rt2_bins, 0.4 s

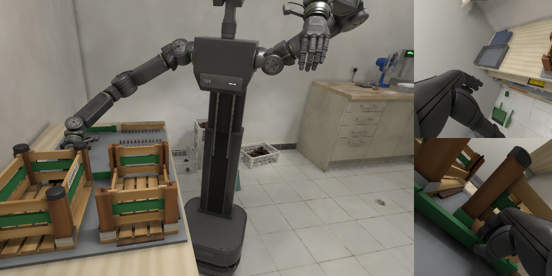R 595 -421 44, 33 18 -93, 81 45 38, 4, tips 12 30 104, 20 47 106, 5 47 105, -8 34 50, -18 34 45. L 491 287 499, 0 0 -100, -100 0 0, 81, tips 13 10 103, 18 -89 104, 3 -90 105, -11 -90 102, -24 -88 86. Base. Camera 1182 215 570, -88 -22 -42, -27 96 7

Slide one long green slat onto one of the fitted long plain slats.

0 128 128 161 128 128 128 255 128 128 128 128 128 128 128 128 128 128 129 127 128 129 128 128 128 128 128 128 128 0 128 128 128 128 128 128 128 128 128 128 128 128 128 128 128 128 128 128
